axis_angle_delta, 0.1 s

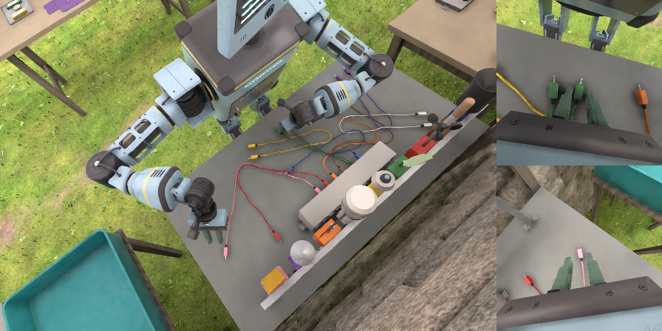R 442 -468 138, 38 -31 -87, -63 -78 0, 26. L 212 47 28, -50 0 -86, -2 100 1, 26. Base. Camera 680 -348 972, -40 14 -90, 61 78 -16

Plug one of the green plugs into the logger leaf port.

right position: 0.0 0.0 0.0
left position: -0.6 0.1 -1.1
